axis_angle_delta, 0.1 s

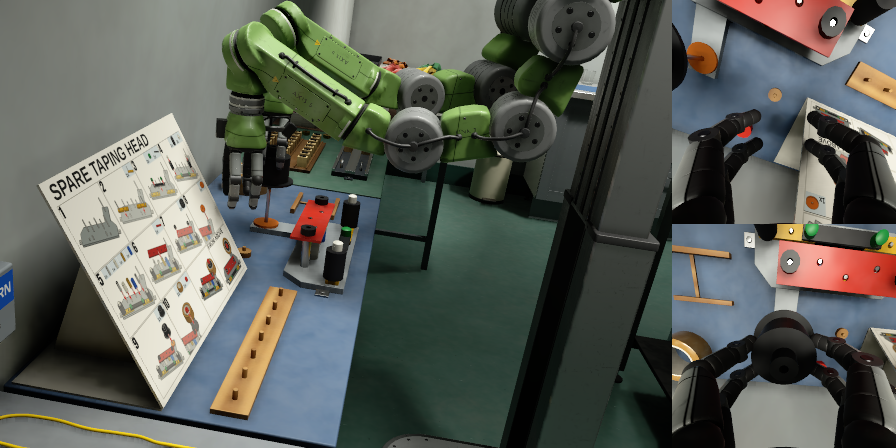R 554 12 157, 0 0 -100, -13 99 0, 57, tips 18 -37 146, 18 37 146, -18 35 146, -18 -36 146. L 575 183 128, 0 -1 -100, -38 93 0, 51, tips 19 33 147, 18 -34 147, -18 -33 147, -18 33 147. Base. Camera 321 1301 525, 6 -93 -35, -99 -12 13

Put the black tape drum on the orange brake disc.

right position: 0.1 0.1 -0.3; rotation: 0.65 0.39 -0.65 0.1; gripper: 4.3; thumb: 0.0 1.7 -0.4; index: 0.2 -2.6 -0.6; middle: 0.2 -2.6 -0.7; ring: 0.2 2.6 -0.6
left position: 0.0 0.0 0.0; gripper: 5.1; thumb: 0.0 0.0 0.0; index: 0.0 0.0 0.0; middle: 0.0 0.0 0.0; ring: 0.0 0.0 0.0
base: 0.0 0.0 0.0
